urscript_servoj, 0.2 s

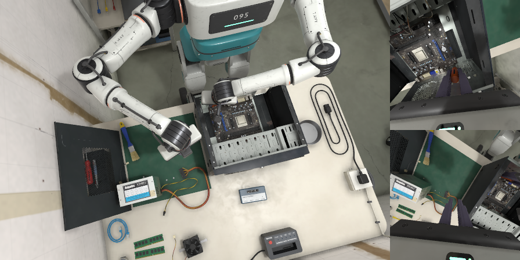R joints 103 52 -95 95 99 -94 23, 484 -281 982, 0 0 -100, -34 94 0, 16. L joints 95 -7 -106 90 -73 73 78, 301 -104 854, -19 0 -98, -23 -97 5, 20. Torso joints 345. Base. Camera 609 -260 1802, -22 5 -97, 25 97 -1
servoj([1.7995, 0.9041, -1.6615, 1.6609, 1.7204, -1.6446, 0.4099]) # right
rq_move(224) # right
servoj([1.6610, -0.1191, -1.8514, 1.5645, -1.2761, 1.2677, 1.3574]) # left
rq_move(215) # left
set_torso([0.345])
set_base([0.000, 0.000, 0.0000])

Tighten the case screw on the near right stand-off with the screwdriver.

servoj([1.6589, -0.1194, -1.8527, 1.5638, -1.2777, 1.2665, 1.3561]) # left
rq_move(255) # left
set_base([0.000, 0.000, -0.0002])
